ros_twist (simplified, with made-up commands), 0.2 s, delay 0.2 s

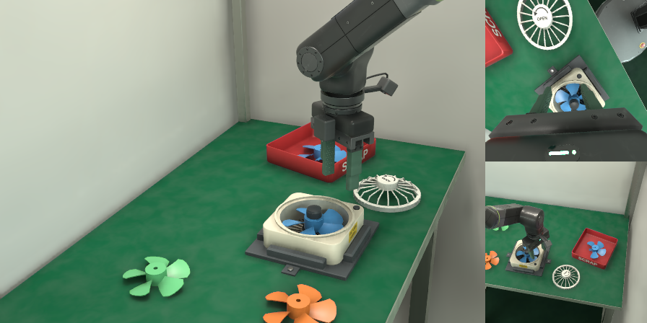R 507 -139 100, 0 1 -100, -84 54 0, 57. Camera 189 752 584, 45 -78 -43, -88 -47 -5

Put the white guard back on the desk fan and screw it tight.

twist: {linear: {x: -0.060, y: -0.177, z: -0.004}, angular: {x: 0.02, y: -0.01, z: 1.92}}
gripper: {position: 0.057}
